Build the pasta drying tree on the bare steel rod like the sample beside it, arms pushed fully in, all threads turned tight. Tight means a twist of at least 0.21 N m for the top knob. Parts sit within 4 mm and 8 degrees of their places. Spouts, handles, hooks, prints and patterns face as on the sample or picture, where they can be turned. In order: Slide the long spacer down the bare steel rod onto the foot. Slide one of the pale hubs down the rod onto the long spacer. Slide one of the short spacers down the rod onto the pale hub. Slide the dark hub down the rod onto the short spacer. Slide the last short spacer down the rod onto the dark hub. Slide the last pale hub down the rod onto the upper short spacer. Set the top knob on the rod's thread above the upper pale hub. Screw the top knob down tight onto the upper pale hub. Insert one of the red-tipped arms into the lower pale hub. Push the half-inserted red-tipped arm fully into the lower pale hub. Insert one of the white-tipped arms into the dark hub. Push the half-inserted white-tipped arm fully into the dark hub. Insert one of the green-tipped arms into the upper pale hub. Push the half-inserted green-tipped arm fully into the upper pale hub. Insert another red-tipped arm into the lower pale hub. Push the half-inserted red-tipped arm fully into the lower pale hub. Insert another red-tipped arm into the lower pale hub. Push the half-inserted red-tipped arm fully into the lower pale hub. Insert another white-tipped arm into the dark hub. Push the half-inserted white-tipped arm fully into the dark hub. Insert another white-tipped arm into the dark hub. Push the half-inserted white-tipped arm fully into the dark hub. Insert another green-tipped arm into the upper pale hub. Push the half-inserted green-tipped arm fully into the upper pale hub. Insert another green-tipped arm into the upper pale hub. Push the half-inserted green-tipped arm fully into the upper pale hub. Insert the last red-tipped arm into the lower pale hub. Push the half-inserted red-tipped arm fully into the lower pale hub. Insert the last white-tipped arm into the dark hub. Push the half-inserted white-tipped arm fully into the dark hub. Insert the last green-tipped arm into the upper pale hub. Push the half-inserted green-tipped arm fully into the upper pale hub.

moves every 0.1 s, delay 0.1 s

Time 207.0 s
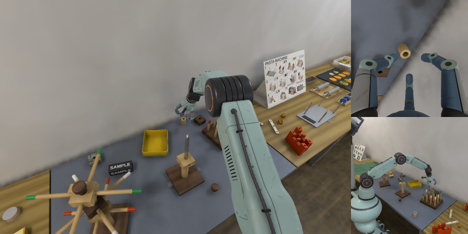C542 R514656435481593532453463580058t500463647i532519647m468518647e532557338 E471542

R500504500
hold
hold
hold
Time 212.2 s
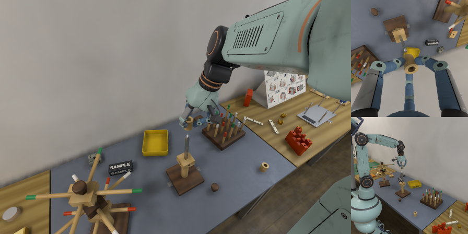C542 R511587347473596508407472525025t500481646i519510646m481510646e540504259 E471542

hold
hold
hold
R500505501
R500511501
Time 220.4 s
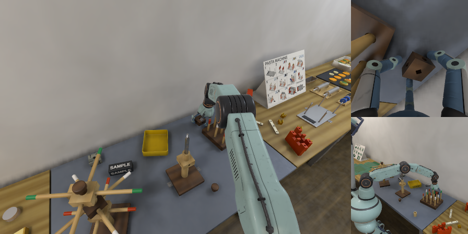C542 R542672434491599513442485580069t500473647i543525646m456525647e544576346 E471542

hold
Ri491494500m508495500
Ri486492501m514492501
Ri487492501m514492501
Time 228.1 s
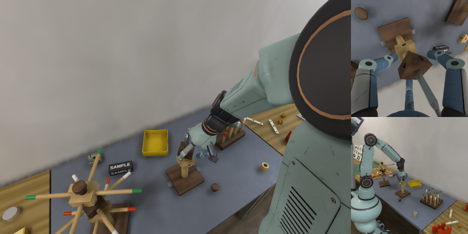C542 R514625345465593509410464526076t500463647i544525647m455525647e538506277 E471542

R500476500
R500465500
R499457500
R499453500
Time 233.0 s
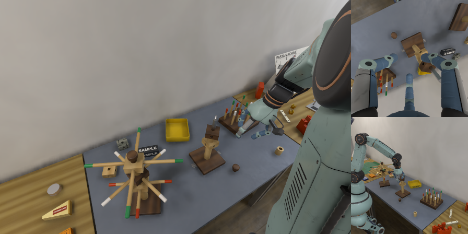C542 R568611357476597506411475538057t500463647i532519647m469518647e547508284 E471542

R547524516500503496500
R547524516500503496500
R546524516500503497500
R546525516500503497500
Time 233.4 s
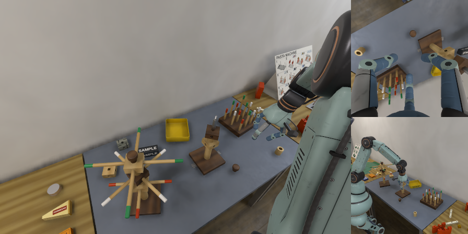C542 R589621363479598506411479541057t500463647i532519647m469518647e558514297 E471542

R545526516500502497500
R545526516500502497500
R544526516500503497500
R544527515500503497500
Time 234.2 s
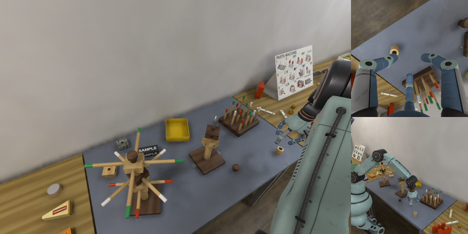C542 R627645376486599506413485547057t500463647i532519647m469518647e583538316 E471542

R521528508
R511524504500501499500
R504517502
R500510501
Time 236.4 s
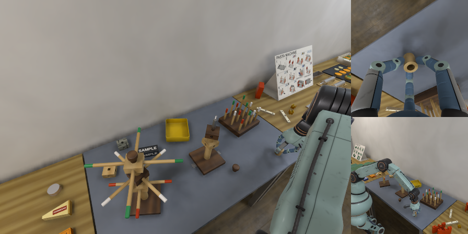C542 R636669379488599507414486549027t500479647i520512647m483510647e594556324 E471542

Ri484491492m517491491
hold
Ri483491492
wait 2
R500494500
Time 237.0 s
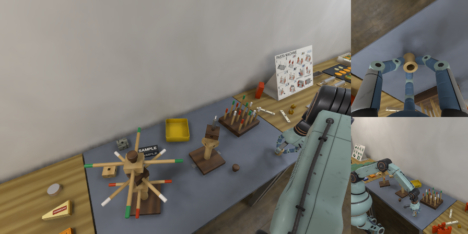C542 R636669379488599507414486549025t500480646i520511646m484509646e594556324 E471542

R500487500
R498476500
R495468500
R486464500499499500500
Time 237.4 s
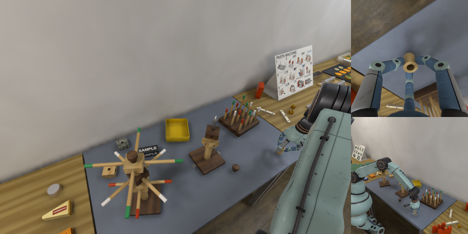C542 R636663379488599507414486549025t500480646i520511646m484509646e592552322 E471542

R476463499499498500500
R467463498499497500500
R462464498499497500500
R461465498499497500500
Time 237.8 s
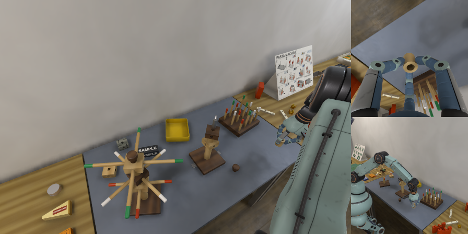C542 R626647378488599506412487547025t500480646i520511646m484509646e584540318 E471542

R459465498498496500500
R458466497498496500500
R458466497499497500500
R458467496499497500500
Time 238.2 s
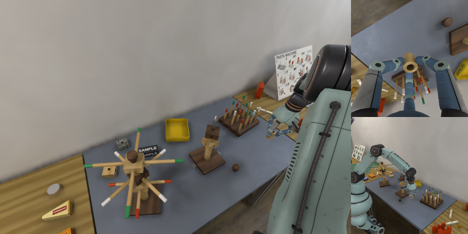C542 R608632377489599504410489542025t500480646i520511646m484509646e571528313 E471542

R458468496499496500500
R458468496500496500500
R457468496500497500500t500512494m516493492
R457469496500497501500
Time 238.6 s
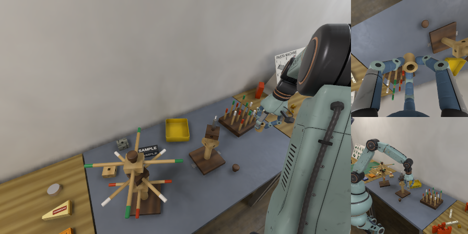C542 R590618376490599503408490538025t500480646i520511646m484509646e559519304 E471542

R456469496499496501500
R456469495499496500500
R456470495500497500500
R455471494500497500500
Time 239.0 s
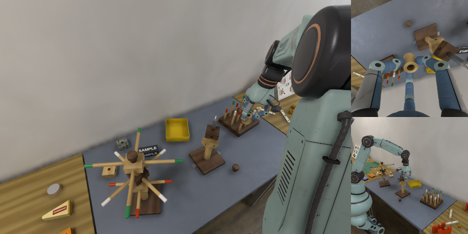C542 R571604374490600502406490533024t500480646i520511646m484509646e549513295 E471542

R455472494500496500500
R458475495501496501500
R461478495501497501500
R468484496500498500500
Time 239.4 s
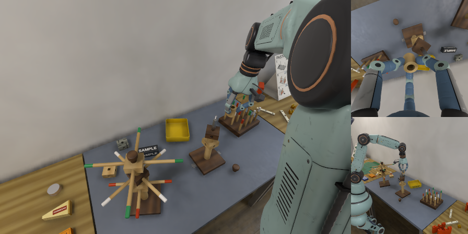C542 R552592371491600503404490528024t500480646i520511646m484509646e542509286 E471542

R476490497499498500500
R485494498
R491496499500499501500
hold
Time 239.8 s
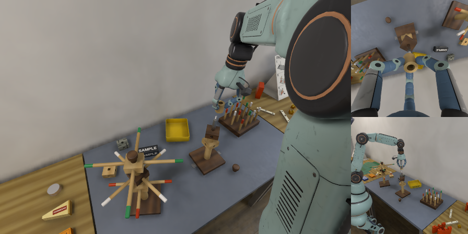C542 R541587370491600502404491525024t500480646i520511646m484509646e540508283 E471542

hold
hold
R500500500
R500501500
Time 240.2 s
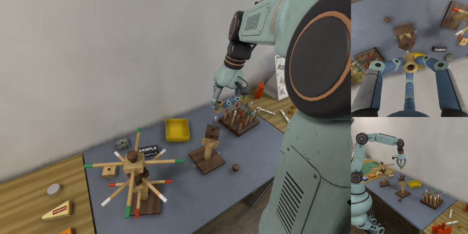C542 R540586370491600503404490525024t500480646i520511646m484509646e540508283 E471542

R500505501500500501500
R501511502
R501516502500500502500
R500518502
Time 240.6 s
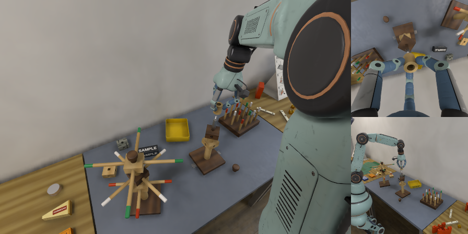C542 R540590370489599502404489525024t500480646i520511646m484509646e540508284 E471542

R500519501500500501500
R500519500
R500518500
R500519500
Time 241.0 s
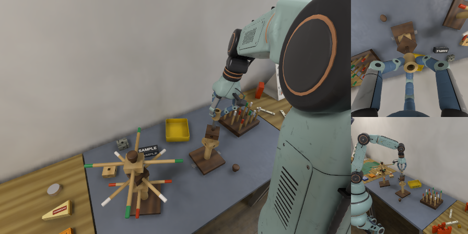C542 R540598371488599502404488525024t500480646i520511646m484509646e540509286 E471542

R500523500
R500527500
R500526500
R500522500t501511495i482491491m515493492
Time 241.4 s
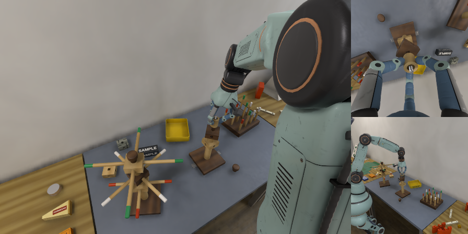C542 R540608371488599502404487525024t500480646i520511646m484509646e540510290 E471542

R500515500
R500509500
R500504500
hold
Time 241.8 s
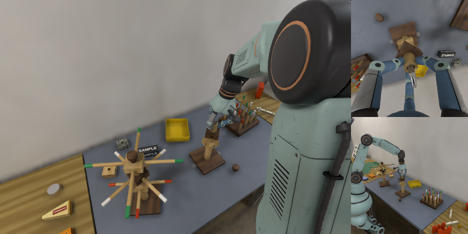C542 R540614371488599502404487525024t500480646i520512646m484509646e541511292 E471542

hold
Rt500494500i504502500m497502500
Rt500496498i505503500
Rt500495498m497502499
Rt500495500i506503501m496502500
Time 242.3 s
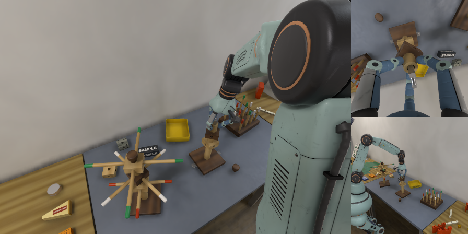C542 R540614371488599502404488525031t500477644i523513646m482511646e541511292 E471542

Rt500497502i507504501m495503501
Rt500499502i507504501m493504501
Ri506504500m493504501
Ri506504500m494503501
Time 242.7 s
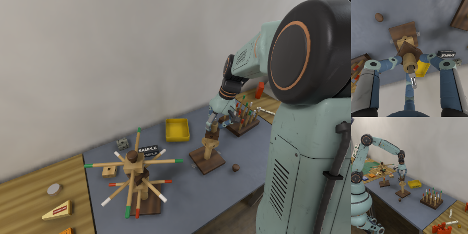C542 R540614371488599502404488525044t500473646i530517647m476514647e541511292 E471542

Rt500500501i506504500m493504501
Ri507504500m494503500
Ri507504500m494503500
Ri506503500m494503500
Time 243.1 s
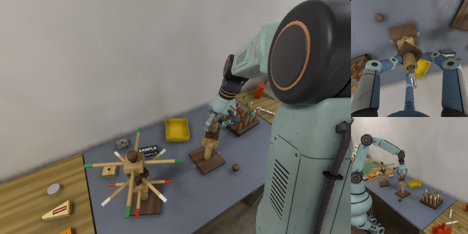C542 R540614371488599502404488525055t500473647i538522647m469518647e541511292 E471542

R500499500i505503500m494504500
R500494500m494504500
R500487500m494504500
R500476500m494503500
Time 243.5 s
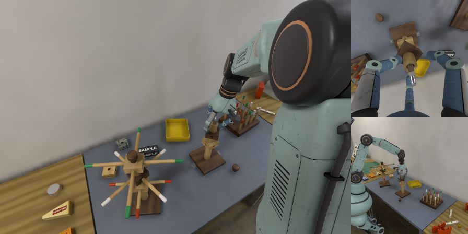C542 R540613371488599502404488525064t500473647i543525647m462522647e541511292 E471542

R500467500
R500462500
R499462500
R494470501500502500500
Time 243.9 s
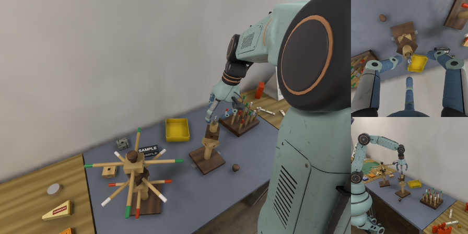C542 R540598371488599503404488525068t500473647i544525647m457525647e540509287 E471542

R486480503499504500500
R473492507499506499500
R462502509498509499500
R454510510498511499500
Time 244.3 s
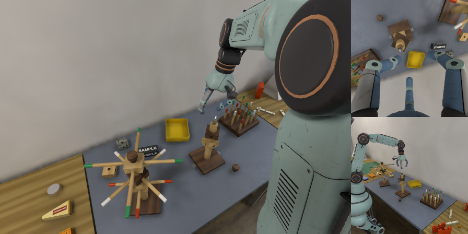C542 R531591373489599503406489532068t500473647i544525647m457525647e539509286 E471542

R451515511498511499500
R451519510498511500500
R452521510499512500500
R453523509499512499500
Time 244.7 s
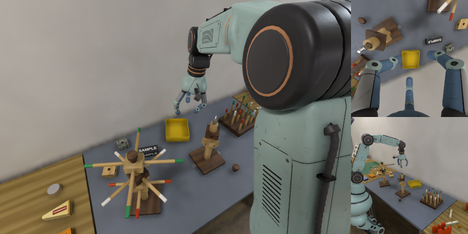C542 R511598377491600501413492548068t500473647i544525647m457525647e534512293 E471542

R453523508499512500500
R453524506499512500500
R454525505499511500500
R454525504499511500500
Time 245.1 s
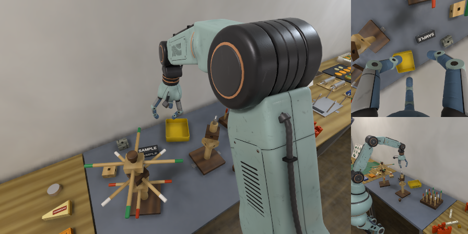C542 R490608380493600501422494563068t500473647i544525647m457525647e526518302 E471542

R454525503499512500500
R454526500500512499500
R454526498500512499500
R454526495500512500500
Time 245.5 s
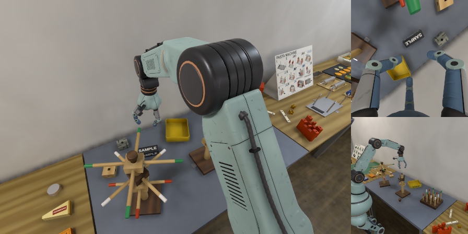C542 R470620381495600500435496576068t500473647i544525647m457525647e515527309 E471542

R455525492500512500500
R456524487500512500500
R456524482501512500500
R458524478501512500500
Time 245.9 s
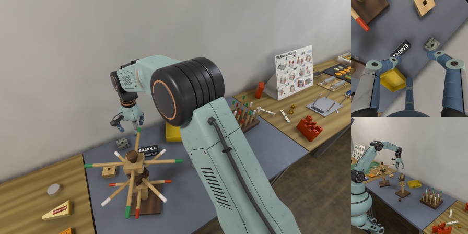C542 R451631377496600501450497586068t500473647i544525647m457525647e504535312 E471542

R459524475501513500500
R462523472501512499500
R464522470501512499500
R466523468501512500500
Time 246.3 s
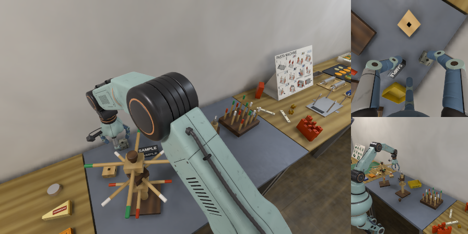C542 R433641366498600503466496594068t500473647i544525647m457525647e493542310 E471542

R467525466501511500500
R472526469501510500500
R477526473501508500500
R486525483501505500500
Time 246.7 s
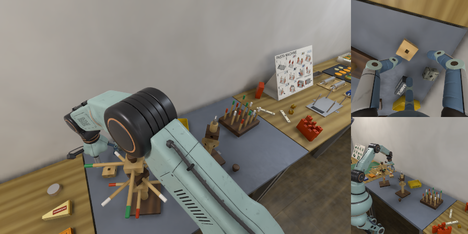C542 R420652352500600505482495598068t500473647i544525647m457525647e484547305 E471542

R493521491
R498515497500501501500
R500510500
hold
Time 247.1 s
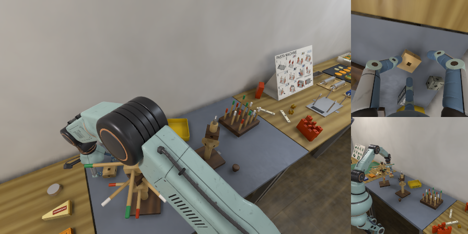C542 R417660348499600506486494599068t500473647i544525647m457525647e479552304 E471542

R500501500
hold
hold
R504499499
R507499498500501499500
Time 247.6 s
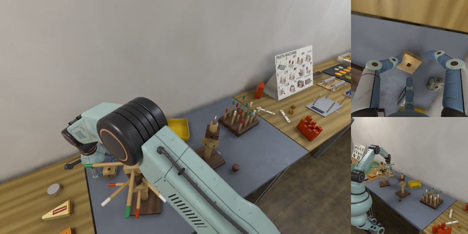C542 R417661348499600506486494599068t500473647i544525647m457525647e479552304 E471542

R510499497
R511500496499501500500
R509500497
R506501499500501500500
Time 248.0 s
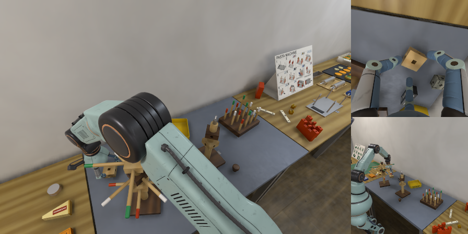C542 R421660347500600505487495599068t500473647i544525647m457525647e481549304 E471542

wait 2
R500500500
hold
R500501500
R500507500
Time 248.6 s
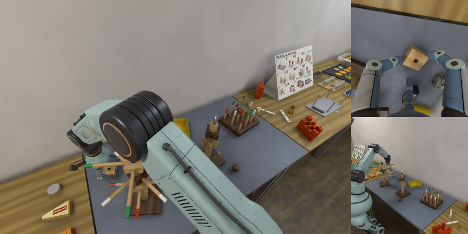C542 R422661347500600506488494599068t500473647i544525647m457525647e482548304 E471542

R500514500
R500519500
R500521500
R500517500
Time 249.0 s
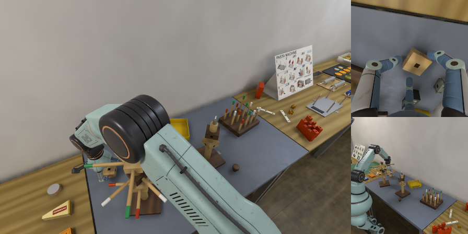C542 R422667347500600505488495599068t500473647i544525647m457525647e480551305 E471542

R500512500
hold
R501502500
hold
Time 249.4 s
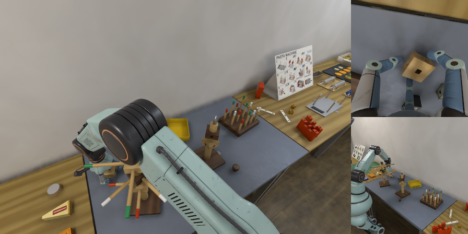C542 R422671347500600506488494599068t500473647i544525647m457525647e479554306 E471542

R500500500
Ri491494500m509495500
Ri485491501m515491501
Ri485491500m515492500
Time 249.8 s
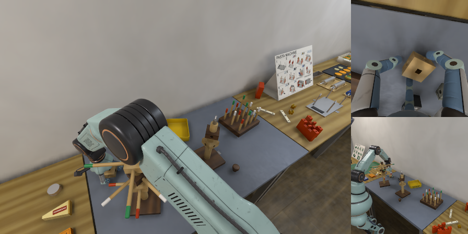C542 R422671347500600506488494599062t500473647i539523647m461522647e479554306 E471542

Ri486492499m515492499
Ri484492498m516492498
Ri485494498m518493497
Rm520494495
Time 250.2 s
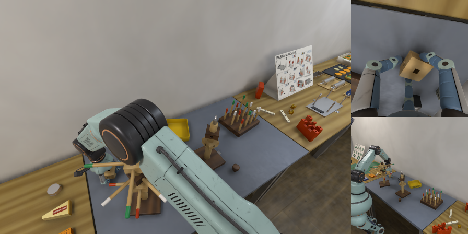C542 R422672347500600506488494599046t500473647i531514648m470514649e479554306 E471542

Ri485497497m520496494
Rm518497495
Rm518498495
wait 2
R500494500
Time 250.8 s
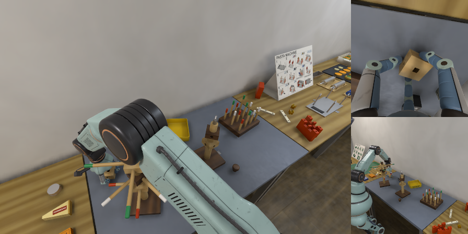C542 R422671347500600506488494599045t500473647i532513649m472512649e479554306 E471542

R500487500
R500477501
R501468505
R505466514499499499500
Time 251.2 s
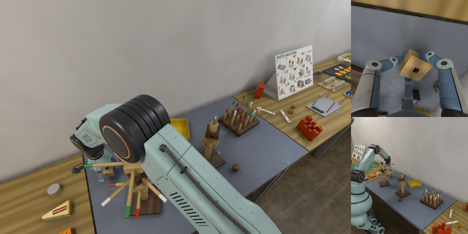C542 R422664347500600506488494599045t500473647i532513649m472512649e480551305 E471542

R511467524498498499500
R518470531498497499500
R525471534498496499500
R530473534499496499500
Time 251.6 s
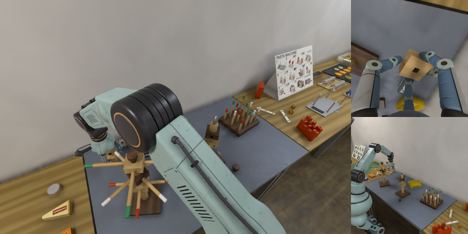C542 R428650358501600503484497599045t500473647i532513649m472512649e486546307 E471542

R533474533499496499500
R536475531499496500500
R538474529499496500500
R540475525499496500500
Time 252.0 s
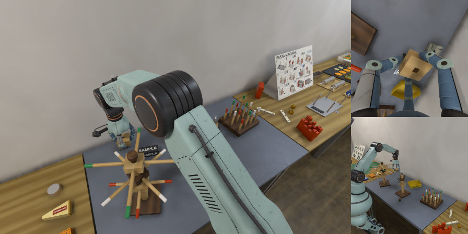C542 R443639372501600501478499598045t500473647i532513649m472512649e495541311 E471542

R540474522499496500500
R543473518499496500500
R543473513500496500500
R544472507500496500500
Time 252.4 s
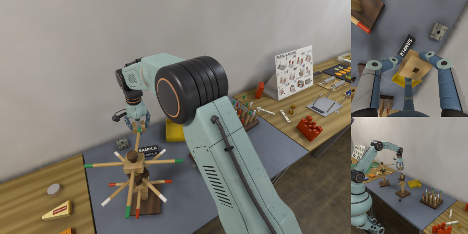C542 R461627381500600500472500596045t500473647i532513649m472512649e506535313 E471542

R545471503500496500500
R545471500500496500500
R545471497500496500500
R545472494501496500500
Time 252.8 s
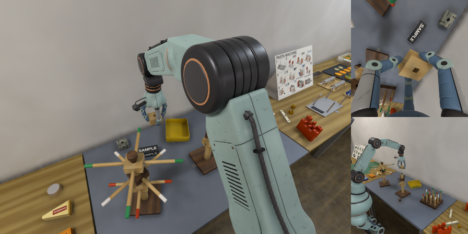C542 R481615382499600500466499594045t500473647i532513649m472512649e517525308 E471542

R545472493501496500500
R545473491501496499500
R545474490501496499500
R545476489501496500500
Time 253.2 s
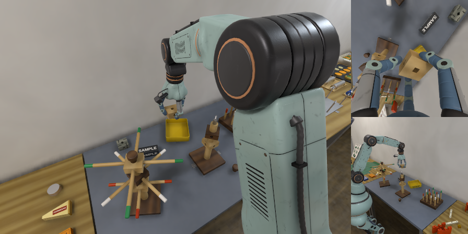C542 R501603378499600502461498592045t500473647i532513649m472512649e527516299 E471542

R547477489501497500500
R548479488501497500500
R547481487501496499500
R545485487501496499500
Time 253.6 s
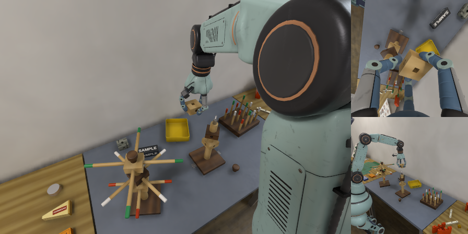C542 R521593373497600504456495590045t500473647i532513649m472512649e535510288 E471542

R542489487
R534493490500498500500
R525496493500498500500
R516498495
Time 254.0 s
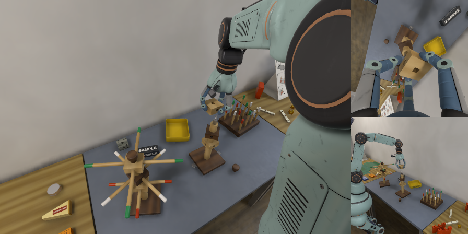C542 R538589368497600505452494587045t500473647i532513649m472512649e539507280 E471542

R509499497500500499500
R504499499
hold
hold
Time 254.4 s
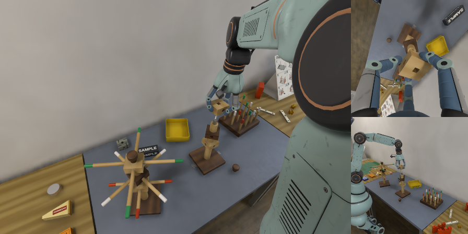C542 R542588367498600505452494587045t500473647i532513649m472512649e539507279 E471542

R500500500
R500501500
R500505500501499500500
R501509501502498501500
R501514502503497502500
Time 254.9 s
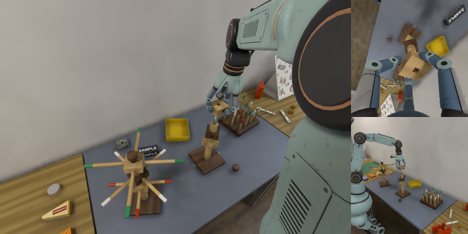C542 R542590367497600506451494587045t500473647i532513649m472512649e539507278 E471542

R501519501504497503500
R500519501
R500517500
R500517500
